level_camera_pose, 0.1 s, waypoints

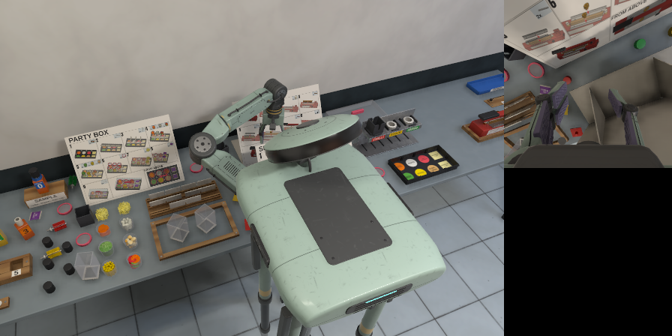R 87 1127 1251, -1 100 1, 100 1 -9, 70. Base. Camera 2107, 0 72 69, 100 0 0
R522782563499600501600501491070 B500500500

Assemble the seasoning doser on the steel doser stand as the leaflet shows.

B500534500
